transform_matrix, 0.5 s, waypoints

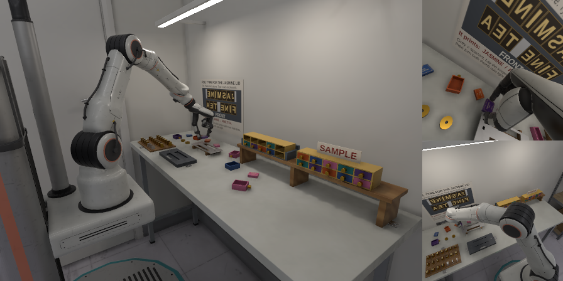R 661 327 60, 2 -2 -100, 100 -10 2, 19, tips 21 37 177, 22 92 178, 10 63 90, -14 60 81, -31 59 73. Base. Camera -42 -792 405, 53 80 -28, 82 -57 -4
matrix: 0.098 0.995 0.017 0.661 0.995 -0.097 -0.021 0.327 -0.019 0.019 -1.000 0.060; gripper: 0.019; thumb: 0.021 0.037 0.177; index: 0.022 0.092 0.178; middle: 0.010 0.063 0.090; ring: -0.014 0.060 0.081; little: -0.031 0.059 0.073
base: 0.000 0.000 0.000

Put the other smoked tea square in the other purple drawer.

matrix: -0.471 0.882 0.016 0.645 0.882 0.471 0.005 0.411 -0.003 0.017 -1.000 0.065; gripper: 0.005; thumb: 0.022 0.044 0.175; index: 0.022 0.086 0.177; middle: 0.009 0.063 0.091; little: -0.030 0.059 0.073
